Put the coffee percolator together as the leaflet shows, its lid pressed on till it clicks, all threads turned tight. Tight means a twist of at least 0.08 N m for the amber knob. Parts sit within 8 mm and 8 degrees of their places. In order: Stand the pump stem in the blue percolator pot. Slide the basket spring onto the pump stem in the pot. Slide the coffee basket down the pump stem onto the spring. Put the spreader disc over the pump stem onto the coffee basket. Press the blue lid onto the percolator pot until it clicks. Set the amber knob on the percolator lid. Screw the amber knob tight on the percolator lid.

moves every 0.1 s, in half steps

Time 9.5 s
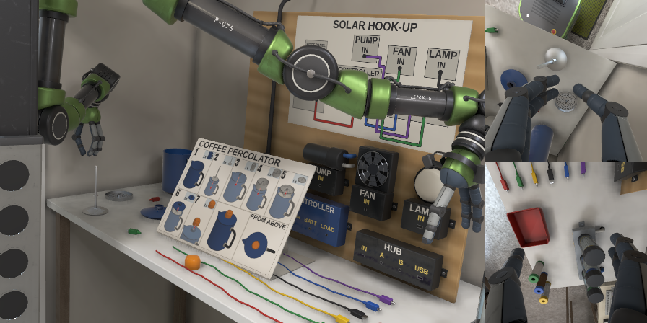C513 R603578496499600502578499562126t500425646i512574647m488574647e525508515 L386592676505599487414511550021t500519645i512482647m488482647e372560594

L557504442499512498500
R510438497 L549506452499510498500
L531506471
hold
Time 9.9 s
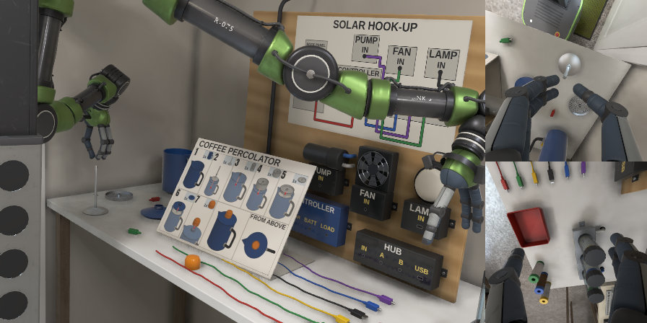C513 R603578495499600502579499562126t500425646i512574647m488574647e525509515 L395593667504599487417511555021t500519645i512482647m488482647e366558590

hold
hold
R512436496
L494502502
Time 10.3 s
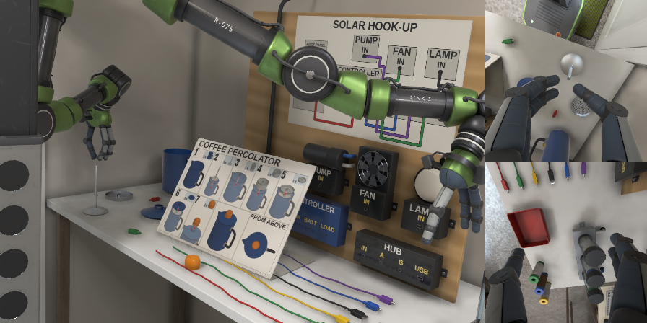C513 R603578496499600502578499562126t500425646i512574647m488574647e525509515 L396593666505599487417511555021t500519645i512482647m488482647e365558590

hold
hold
hold
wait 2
L495520504
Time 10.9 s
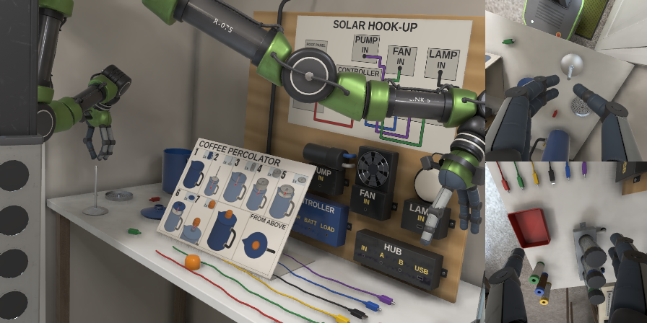C513 R602578496499600502578500562126t500425646i512574647m488574647e525510515 L396593666505599487417511555021t500519645i512482647m488482647e365558589

L495536504
R515434497 L495550504
L494552502
L495548504
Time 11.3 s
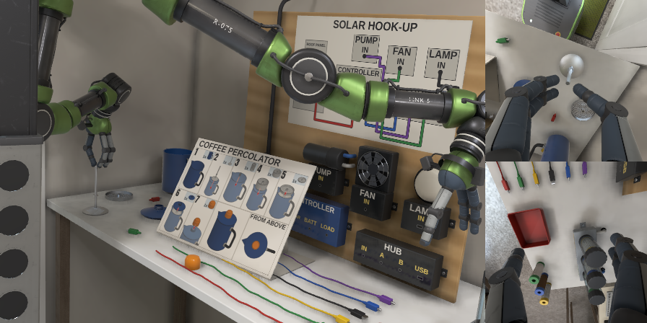C513 R602579496499600502578500562126t500425646i512574647m488574647e525510515 L396599666504599487417511555021t500519645i512482647m488482647e365558589

L494538502
L495526504
hold
hold
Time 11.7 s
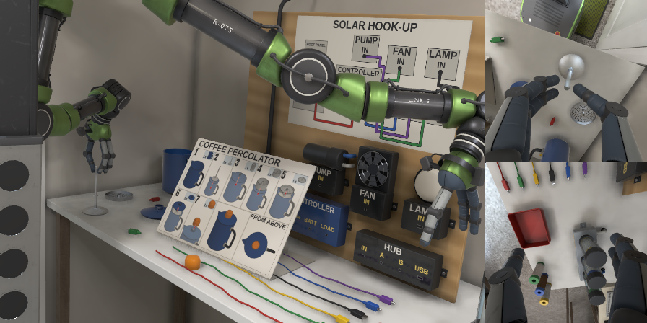C513 R602579496499600502578500562126t500425646i512574647m488574647e525510515 L396603666505599487417511555021t500519645i512482647m488482647e364557588

Lt500496500i500504500m500504500
Li500505500m500505500
Lt500496500i500505500m500505500
R516432498498500480500 Lt500496500i500505500m500505500
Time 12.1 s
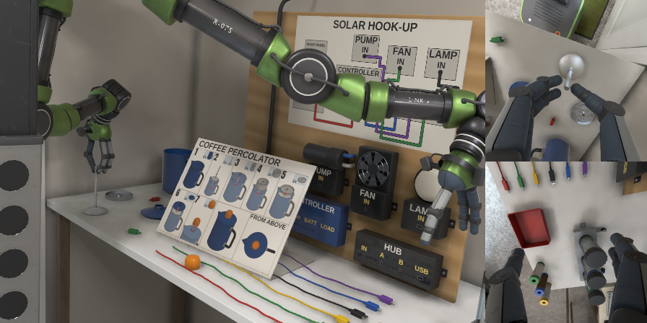C513 R602579496499600502578500562126t500425646i512574647m488574647e525510515 L396603666505599487417511555012t500515645i512486647m488486647e364557588

Lt500496500i500505500m500505500
Lt500496500i500505500m500505500
Lt500496500i500506500m500506500
Lt500495500i500506500m500506500
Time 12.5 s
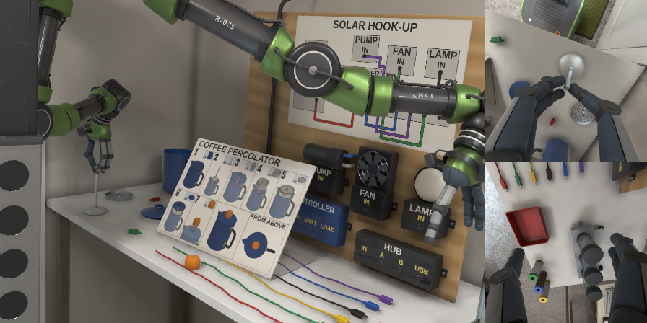C513 R604577496500600502579499562126t500425646i512574647m488574647e526507515 L396603666505599487417511555002t500511645i512491647m488492647e364557588

Lt500499500i500501500m500501500
Lt500497498i500503498m500502498
Lt500494497i500506497m500503498
Lt500492496i500507496m500505497
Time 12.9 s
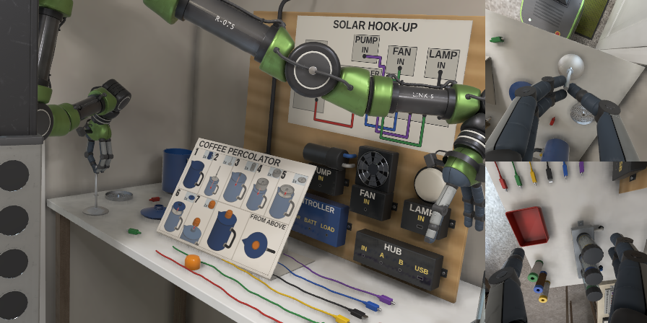C513 R604577496500600502579499562126t500425646i512574647m488574647e526507515 L396603666505599487417511555000t500509645i512492647m488495645e364557588

Lt500494497
Lt500494498i500508497
Li500509497
hold
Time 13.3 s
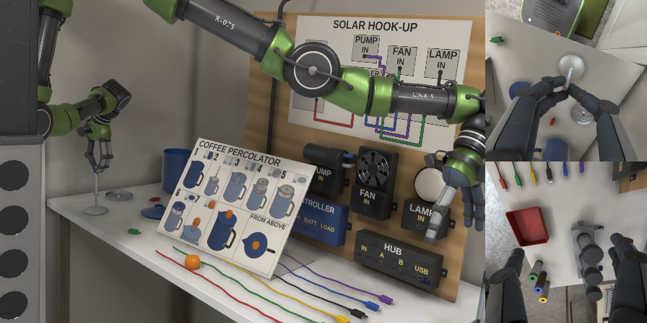C513 R604577496500600502579499562126t500425646i512574647m488574647e526507515 L396603666505599487417511555000t500508645i512492647m488497644e364557588

hold
hold
hold
L494502505
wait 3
L495482504
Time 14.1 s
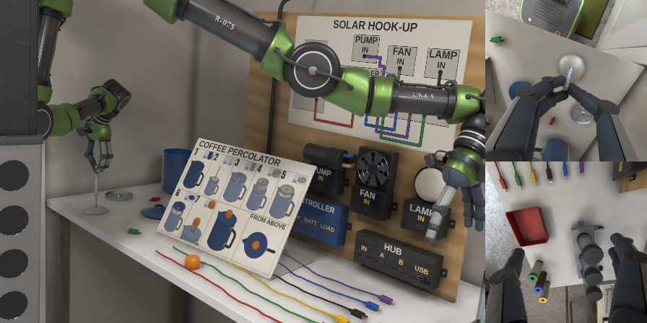C513 R604577496500600502579499562126t500425646i512574647m488574647e526507515 L396603667505599487417511555000t500508645i512492647m488497644e365557588

L497460507500502500500
L501450512500514500500
L506452518500528500500
L513454528499544498500
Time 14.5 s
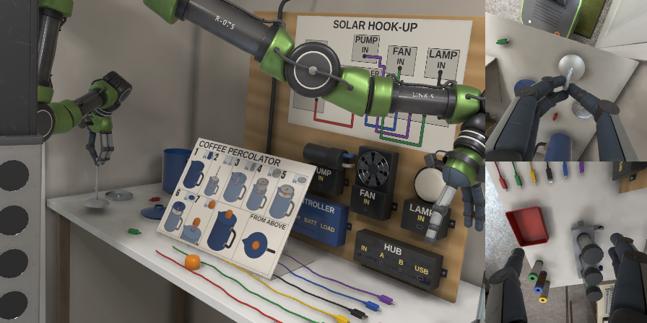C513 R604577496500600502579499562126t500425646i512574647m488574647e526507515 L396596668504599487421511560000t500509645i512492647m488497644e365558590

L525448541499554498500
L541434567499554498500
L560418593500548500500
L572410613500534500500
